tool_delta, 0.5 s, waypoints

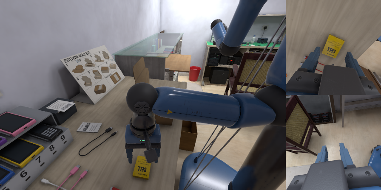R 701 208 1046, 76 62 -19, -23 0 -97, 34. L -12 388 266, -2 100 1, 100 2 2, 70. Base. Camera 1266, -2 51 86, 100 3 0

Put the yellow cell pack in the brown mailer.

R500500499501500500500 L501500532497500525500 B500500500
